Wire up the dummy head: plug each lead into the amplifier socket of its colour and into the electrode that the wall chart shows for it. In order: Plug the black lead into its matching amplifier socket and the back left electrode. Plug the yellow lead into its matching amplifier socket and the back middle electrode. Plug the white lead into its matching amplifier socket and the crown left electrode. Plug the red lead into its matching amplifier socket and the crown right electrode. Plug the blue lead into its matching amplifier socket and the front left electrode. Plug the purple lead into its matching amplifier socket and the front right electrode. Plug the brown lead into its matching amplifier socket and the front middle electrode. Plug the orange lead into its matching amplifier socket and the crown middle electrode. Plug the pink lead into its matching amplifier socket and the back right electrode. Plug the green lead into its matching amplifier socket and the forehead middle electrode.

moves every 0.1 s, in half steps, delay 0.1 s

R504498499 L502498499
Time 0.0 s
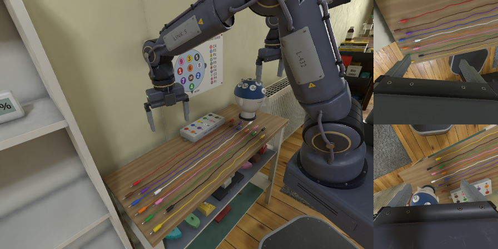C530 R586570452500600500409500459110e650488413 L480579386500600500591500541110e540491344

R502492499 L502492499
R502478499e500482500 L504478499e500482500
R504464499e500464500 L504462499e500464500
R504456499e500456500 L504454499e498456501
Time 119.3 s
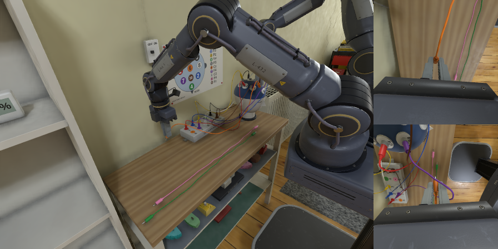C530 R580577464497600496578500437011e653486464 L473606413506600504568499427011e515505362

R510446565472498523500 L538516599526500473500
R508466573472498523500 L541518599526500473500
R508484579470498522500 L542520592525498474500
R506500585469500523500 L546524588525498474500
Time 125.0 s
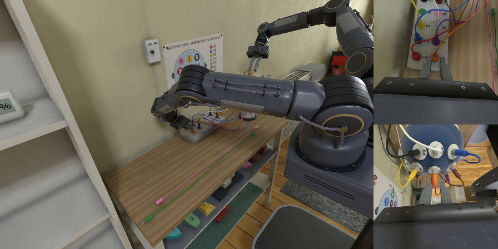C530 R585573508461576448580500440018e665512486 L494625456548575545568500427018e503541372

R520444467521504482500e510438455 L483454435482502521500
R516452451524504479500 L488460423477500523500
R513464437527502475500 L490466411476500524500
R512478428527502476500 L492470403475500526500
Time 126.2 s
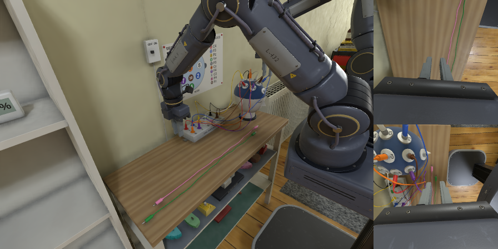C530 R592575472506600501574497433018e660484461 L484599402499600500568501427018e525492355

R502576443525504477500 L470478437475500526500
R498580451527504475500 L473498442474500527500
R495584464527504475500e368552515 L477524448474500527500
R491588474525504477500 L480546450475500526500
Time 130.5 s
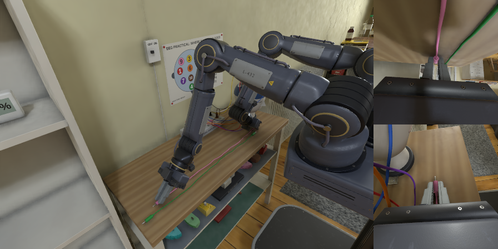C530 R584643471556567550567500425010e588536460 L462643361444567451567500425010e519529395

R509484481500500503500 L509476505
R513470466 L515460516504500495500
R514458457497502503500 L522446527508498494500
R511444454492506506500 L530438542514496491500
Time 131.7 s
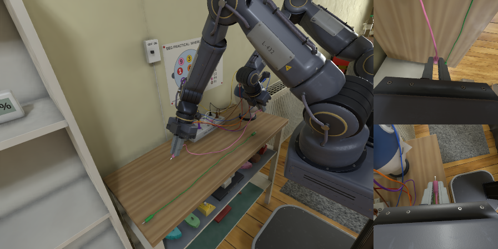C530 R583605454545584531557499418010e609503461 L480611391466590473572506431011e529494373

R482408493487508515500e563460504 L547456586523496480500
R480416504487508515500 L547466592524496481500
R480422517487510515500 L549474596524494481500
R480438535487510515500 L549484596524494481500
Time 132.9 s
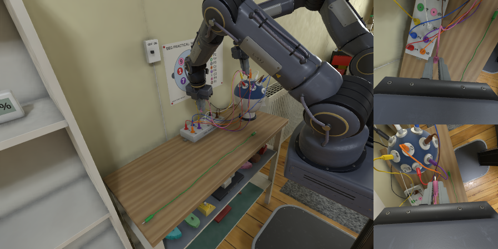C530 R568570484520598500544491410010e632495470 L512599455508597525583507445011e525500377

R477498575492506509500 L541520586527494478500
R477510557494506510500 L535534576526494480500
R477522541494506510500 L529550565527494481500
R480536520494504510500e489538525 L523562552526494483500
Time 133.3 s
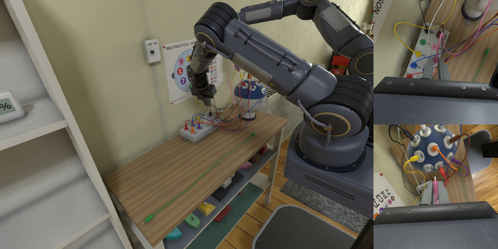C530 R563569501513599493540488409010e628503475 L520604474522587543587503450011e519512383

R485544505495504509500 L518570540522494484500
R496546499495504506500 L513570527518496489500
R505542497 L508562515511498494500
R511532496 L503546505505498497500
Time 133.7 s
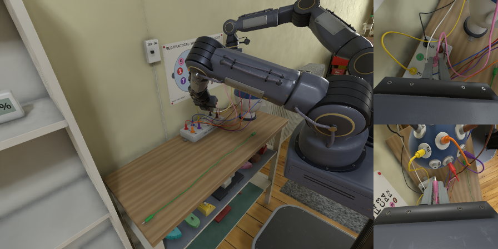C530 R560578504507599488538486409010e627509479 L525618484530576557589500454011e512530385

R513520498 L502528501
R508508499500500503500 L500512497
hold
R501498498500500500500 L501500498
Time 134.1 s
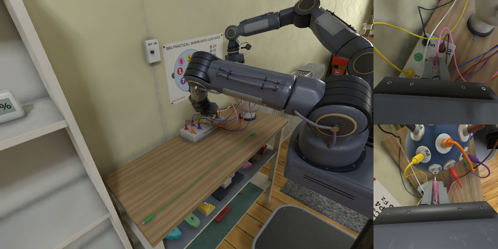C530 R562584504506599487538486409010e629510481 L525625485530574560589500455011e510537386

hold
hold
hold
hold
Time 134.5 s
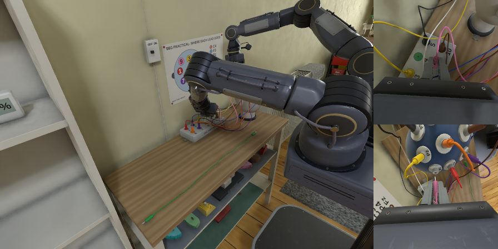C530 R562584504506599487538486409010e629510481 L525626485530575559589500455011e510537386

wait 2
R503500497 L500502497
R505504497 L500506497
R511508499 L500512497
R513510501498500499500 L498514499
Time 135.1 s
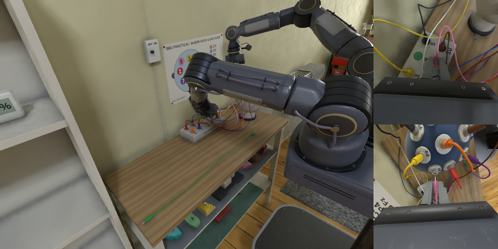C530 R562585504506599487538486409010e629510481 L525627485530575559589500455011e510538386

R513508501 L500514497
R508506499 L501510498
R507506498 L501508498
R504504498
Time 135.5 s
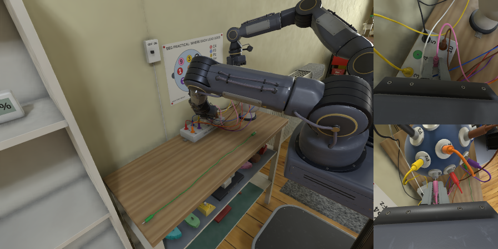C530 R564586504507599487538485409010e631510481 L524629485530574560589500455011e510540386

hold
hold
R506504500 L501506498
R508508499 L501512498
R513512501 L500516497
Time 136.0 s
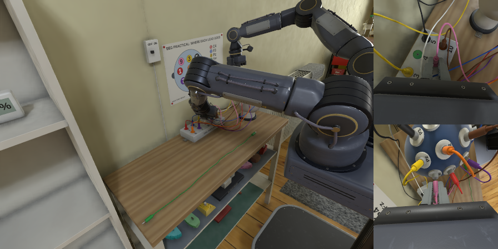C530 R564586504507599487538485409010e631510481 L524630485530574560589500455011e510540386

R514512502 L500518497
R516514503 L501520496
R517514502 L501522496
hold
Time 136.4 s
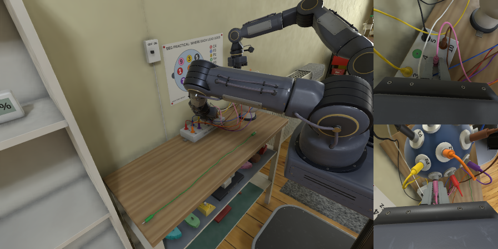C530 R565588504505599487538486409010e632510482 L524631485530574561589501455011e509542386

R510508501
R506504500 L500506497
R500498497 L501498498
hold
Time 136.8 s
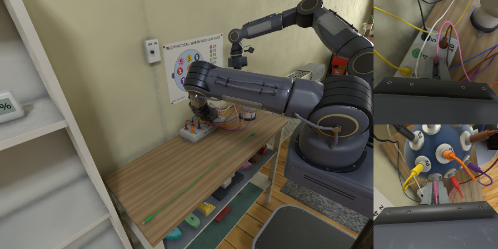C530 R566588504506599487538485409010e632510482 L524632485531574560589500455011e509543386

R500498497
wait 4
R498496496 L500498497
hold
hold
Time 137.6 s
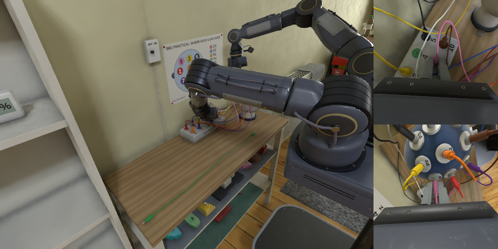C530 R566588504507599487538485409010e631510482 L524632485530575560589500455011e510542386

R501498498500500500500 L500498497500502500500
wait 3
R500498497500500500510 L500498497500500500510
R500498497500500500508 L500498497500500500507
hold
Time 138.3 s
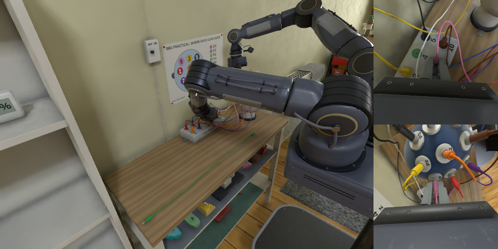C530 R566588504507599487538485409010e631510482 L524632485531574559589500454011e510542386

hold
hold
hold
R501496498 L501494496
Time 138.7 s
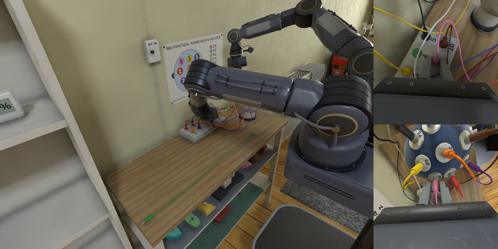C530 R565588504507599487538485409018e631510482 L524632485531574559589500454017e510542386

R497486497 L498484490
R493474496502500501500 L493470483
R490462496 L490452475499500502500
R488452495 L491434468495500503500
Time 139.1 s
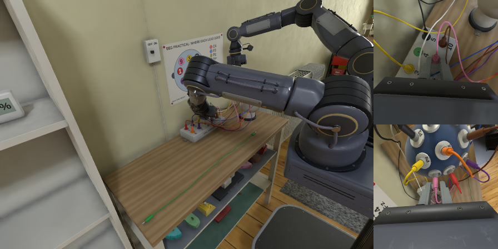C530 R564584504507599487538485409018e631510481 L523627482531575559589500454018e509539384

R491448492503498497500 L492426464492502506500
R493448486505496494500 L493422462488504511500
R494452476509494489500 L493424457483504514500
R498460466511494488500 L494432452480504514500
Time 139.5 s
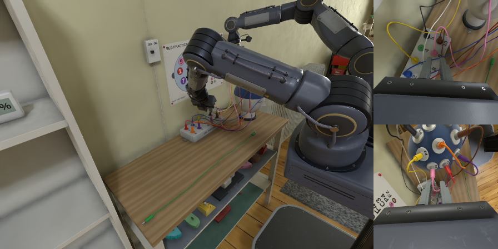C530 R562573502510599490539487409018e628506478 L521611474526581553588502453018e512522379

R501468456512492486500 L490444441478506516500
R505478449512492486500 L487458430478506516500
R507488440512492486500 L479472418478504516500
R508500436512492486500 L474484408478504516500
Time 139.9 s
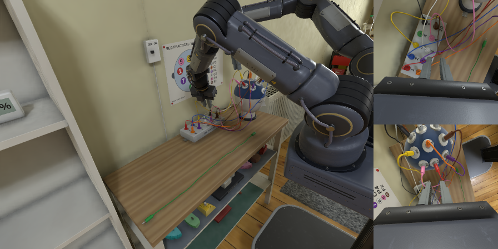C530 R562567492520598499543491410018e625501472 L518600461518590539586505449018e520505375

R508510436513492485500 L469494399478506516500
R509520438513492485500 L467500397478506516500
R510532440512492486500 L464504395478504516500
R512540441512492486500e474504488 L464506392478504516500
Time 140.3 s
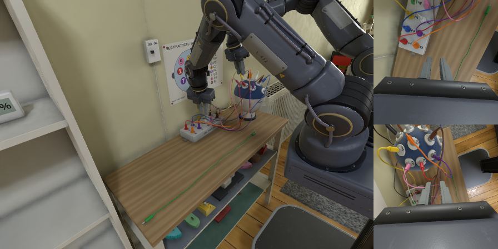C530 R563570479531595511548494412018e622497466 L511599440508597524583507445018e525496367

R513544442512490486500e468510488 L464506389477506517500
R510544445512492486500 L464506392477506517500
R509548450511492488500 L466504393476506519500
R510554453511492488500 L463506391474506520500
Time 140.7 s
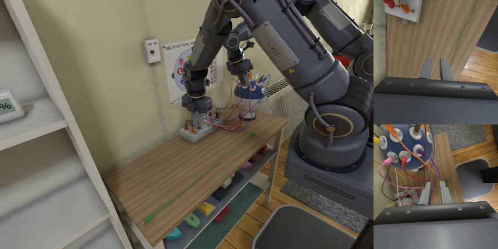C530 R566580467539590521553497415018e616498463 L503601415496600507580507441018e529490359

R509558460511494488500 L462508395473506522500
R507564464511494488500 L459510395470506522500
R505566473511492488500 L456516401472506520500
R505566476509492489500 L454522407473506522500
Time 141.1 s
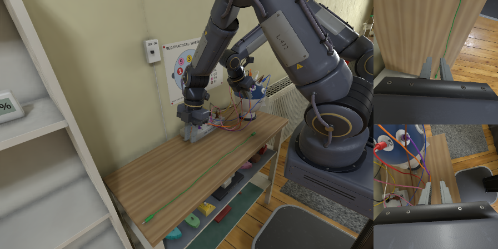C530 R567594458546583531557499418018e606503458 L494603392481597488576507436018e533486357

R504568477509494489500 L452532413473506522500
R506570478511494488500e448554481 L448540417470506522500
R504568480511492488500e450558481 L444546422470506522500
R506568481509492489500 L444548427473506522500
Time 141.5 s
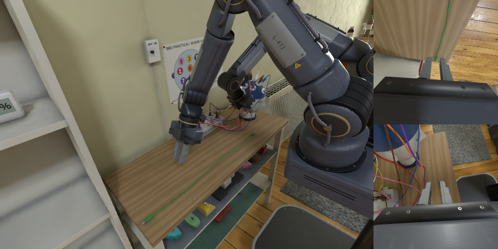C530 R568609454552576540562499421018e594513454 L482611373465589469572504431018e530489363

R506566484511492491500 L443552432473506522500
R506562487511494491500 L445552436473506522500
R508560488507496492500 L446556440477506520500
R508554494505496494500 L454554446481504515500
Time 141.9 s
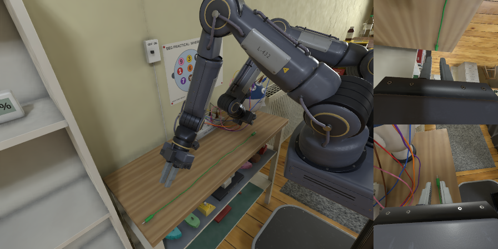C530 R568624450555568548565500424018e585525448 L469623358451575455569501427018e524502377

R508546499 L466550460487504512500
R510540501 L475546470492502509500
R509526502 L486532485
R506514502 L495518493
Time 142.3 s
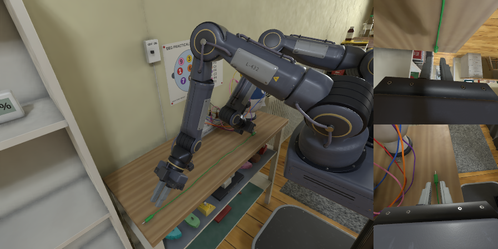C530 R570633450556566550567500425018e581533445 L462633350445567450567500426018e517518385

hold
L503502500
hold
hold
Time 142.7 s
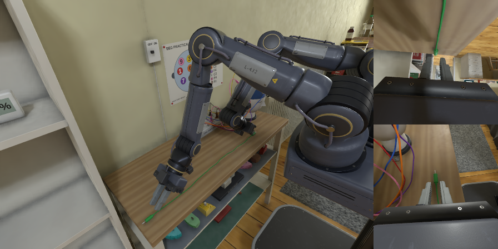C530 R570635450556567550566500425018e581535446 L462635350445567450567500426018e516521385

hold
hold
R504500501 L503496503
R506500502
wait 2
R504500501 L501500498
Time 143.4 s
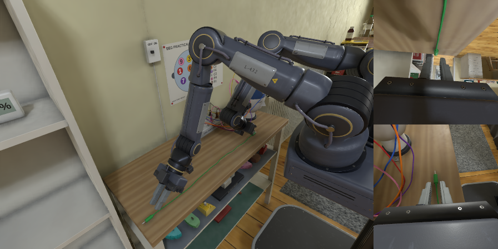C530 R571635451556567550567500425018e581535446 L462635350445567450567500426018e516521385

R513512509500498500500 L495510490
R521524518500496500500 L486520483
R527530524e506518521 L480528477
R527530524 L479530476
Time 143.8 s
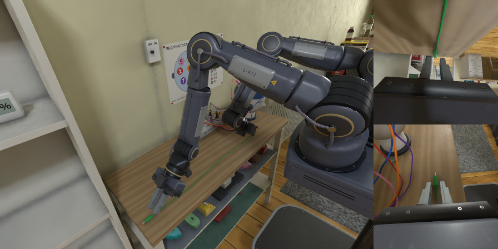C530 R573638453555566551568500427018e581536447 L459638347445567450567500426018e514523385

R521522516 L483520483
R512510508 L491508492
hold
R504500501
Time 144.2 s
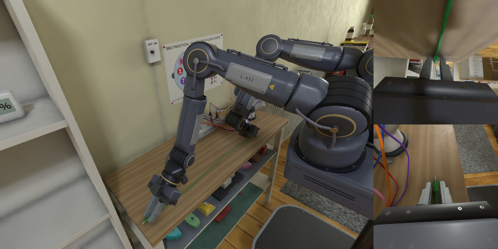C530 R577643456555567551568500426018e582538450 L456643344445567450567500426018e511529383

R503500500499500502482 L503498500500500500482
hold
hold
hold
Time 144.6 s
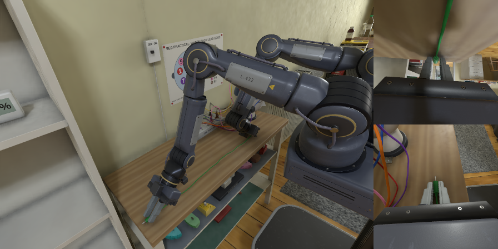C530 R577643456555567550568500426011e582538450 L456643344445567450567500426017e511529383

hold
hold
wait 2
R505492491 L506488502
R510484482 L509474508
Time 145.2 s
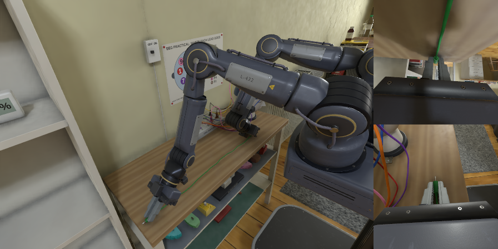C530 R577643456555567550568500426010e582538450 L456643344445567450567500426010e511529383

R514474472500498500500 L515458519506496500500
R516464463498494499500 L521448534511492496500
R514456462495488496500 L526442552518490495500
R513452466494482495500 L530440566524486494500
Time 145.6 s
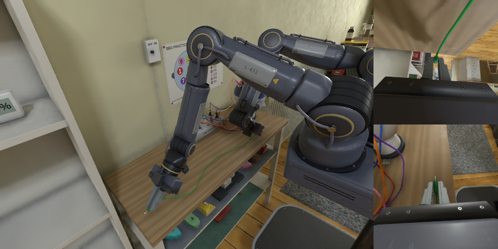C530 R579636450553567552570499429010e582533448 L459633350448571452570503429010e515520382

R511450478492478493500 L535444576527484494500
R508446485490474494500e517454502 L535446584529482494500
R504442493490472494500e522452506 L537446588529482494500
R503440497491470492500e526450504 L537444591529482494500
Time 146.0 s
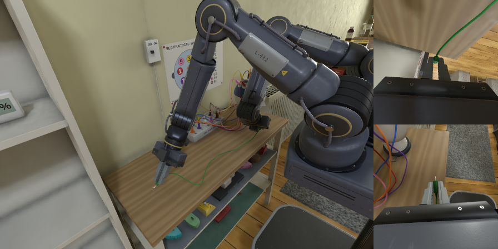C530 R581625445547569556582491443010e585523446 L466621367457582462579514440010e521504376

R500440500491470492500e529452507 L537448591529482494500
R499438502490470494500 L536448595529482494500
R500440503490470494500 L536450598529482494500
R503442505491470492500 L538456599531484492500
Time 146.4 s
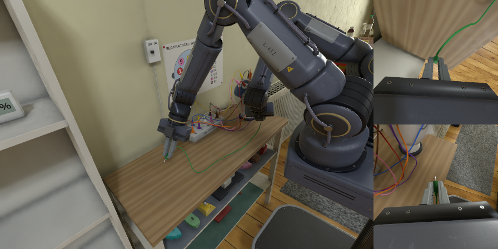C530 R580612445537571560592483464010e591512448 L474610388465590476586522455010e526495369

R505444510492470493500 L538464599531484492500
R508446515491470495500 L538470602529482494500
R513454519490470494500 L540480604529482494500
R519456524490470494500 L540488609531482495500
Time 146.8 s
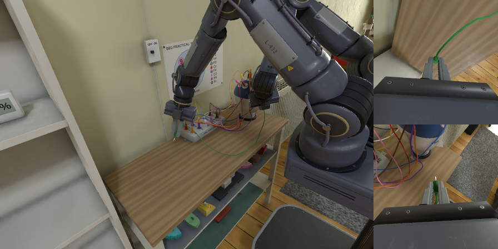C530 R581600448526574562596477488010e601501450 L482603410472596492593525472010e529491368

R523462531491470492500 L539492608529484494500
R525466535491470492500 L539494611529484494500
R529470536490470494500 L539496611532482494500
R531470540490468494500 L539498611532482494500
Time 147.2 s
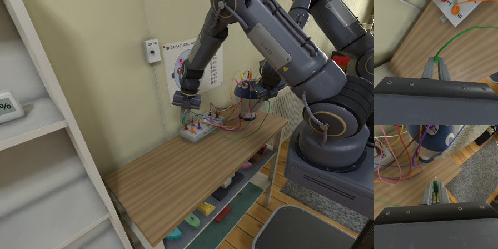C530 R586593455516577562595471511010e615492455 L490602434476597510596525490010e530493373

R533472542490468494500e594472523 L539496611529482494500
R534474540491470492500 L537498609529484494500
R534476540491470492500 L537500609531484495500
R534480537490470494500 L537502604531482495500
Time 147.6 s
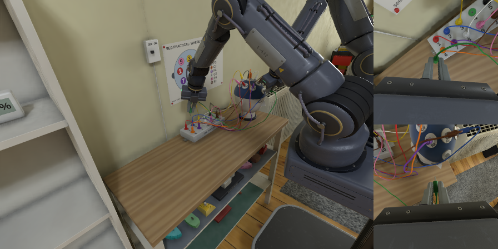C530 R593587464506581558588468536010e635486459 L498602458478593529598520508010e532497383

R534490535490470494500 L539508598531482495500
R534496535490468494500 L540518591531484495500
R534506535488468492500 L541532584532484494500
R532514530491470492500 L540544570529484494500
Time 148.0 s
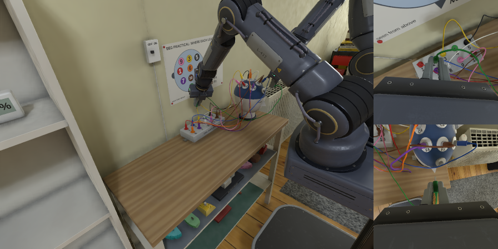C530 R600585472497586551575468558010e654481457 L506605480477586546596512524010e537502394

R528520529492472493500 L538554557527484494500
R520522528491476495500 L536562547525486495500
R510524528494484498500 L528562532518490497500
R499522526498490499500 L520558520511494499500
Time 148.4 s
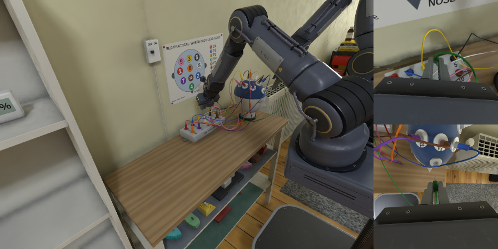C530 R605590479492589544561469573011e663480455 L515618492475577559593502536010e547511409

R491516519 L509542508
R491508513 L503526500503498500500
L503510497
R498500499500500500500
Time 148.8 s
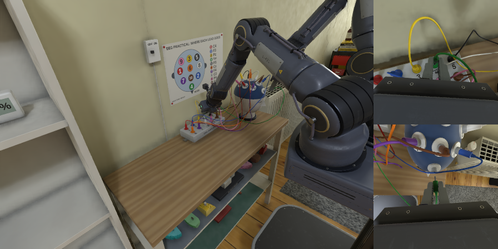C530 R604594483491590544558469575011e661482459 L516626494474574562592500539010e553519416

R500498497
hold
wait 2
R500498497 L498498496
R498498496
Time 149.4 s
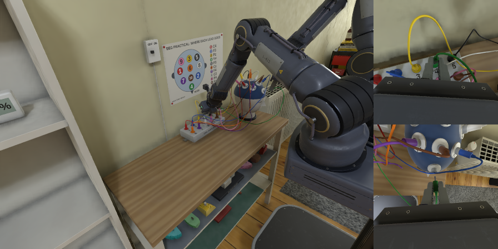C530 R604594483491590543558469575011e661483459 L517626494474574562592500539010e553519416

L498500496
hold
hold
hold
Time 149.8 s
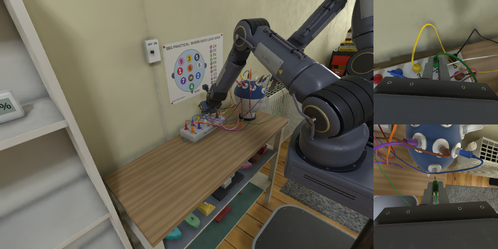C530 R603593483491590543558469575011e661483459 L516626494474574562592500539010e553519416

hold
hold
R497500500
R495502503
R492504506
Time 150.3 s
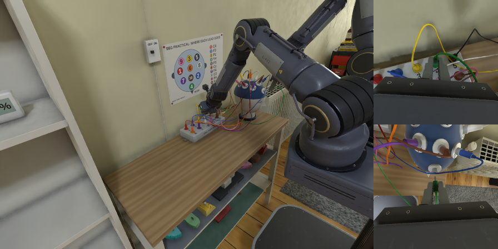C530 R603594483491590543558470575011e661483460 L516626494474574562592500539010e553519416

R491506508
R493504508
R495502506500500500500
R495504503 L500498500
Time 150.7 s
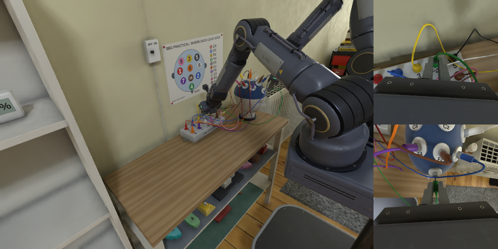C530 R601595485491590543558469575011e659484462 L516626494474574562592500539010e553519416

hold
hold
hold
hold
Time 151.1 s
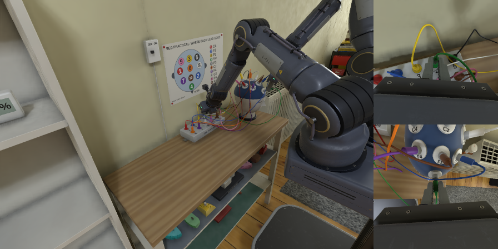C530 R601595486491590543558469575011e659485462 L516626494474574562592500539010e553519416

R498500499
R495502503
R492504506
R489506509
R487506512
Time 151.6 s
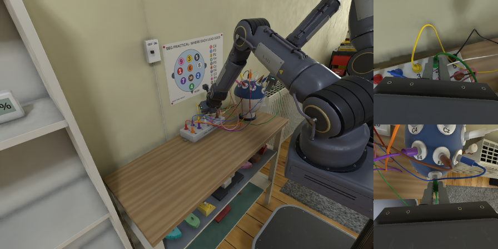C530 R600595486492590543558469575011e658485463 L516626494474574562592500539010e553519416

R487508512
hold
hold
R493500505
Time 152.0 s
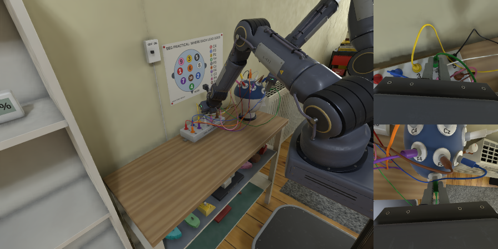C530 R600596487493590543558469575011e657486464 L516626494474574562592500539010e552520416

R498498499
hold
R498498499
hold
